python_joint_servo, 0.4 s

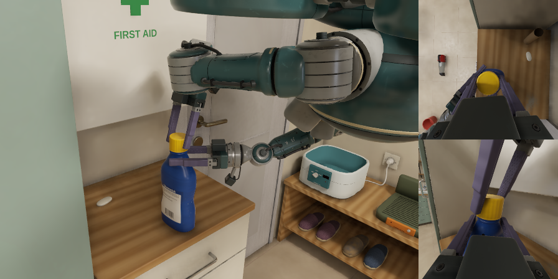R joints 33 -1 -79 57 -109 -22 146, 406 177 214, 64 76 -4, 77 -64 0, 58. L joints 81 21 -84 73 71 -105 148, 398 170 258, -4 31 -95, 99 11 0, 49. Torso joints 741. Camera -243 683 625, 66 -64 -40, -68 -73 4
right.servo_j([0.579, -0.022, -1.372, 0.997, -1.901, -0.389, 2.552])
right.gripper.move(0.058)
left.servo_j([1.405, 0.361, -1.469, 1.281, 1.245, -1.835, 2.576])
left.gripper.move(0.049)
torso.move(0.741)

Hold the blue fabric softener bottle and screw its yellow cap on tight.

right.servo_j([0.576, -0.021, -1.378, 0.989, -1.901, -0.382, 2.555])
right.gripper.move(0.051)
left.servo_j([1.401, 0.446, -1.509, 1.481, 1.193, -1.762, 2.319])
left.gripper.move(0.040)
torso.move(0.740)
